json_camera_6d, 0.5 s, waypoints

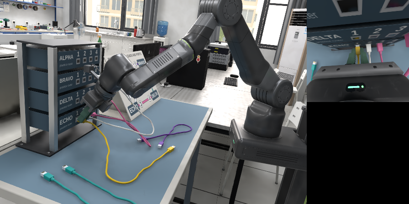R -234 52 838, -61 67 42, 34 -25 91, 13. Camera 414, 11 -95 -29
{"arm": {"position": [-0.234, 0.052, 0.838], "rotation": [-0.712, -0.698, 0.076, 0.341, -0.249, 0.907], "gripper": 0.013}}

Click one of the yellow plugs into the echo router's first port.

{"arm": {"position": [-0.246, 0.050, 0.842], "rotation": [-0.711, -0.699, 0.076, 0.340, -0.248, 0.907], "gripper": 0.000}}
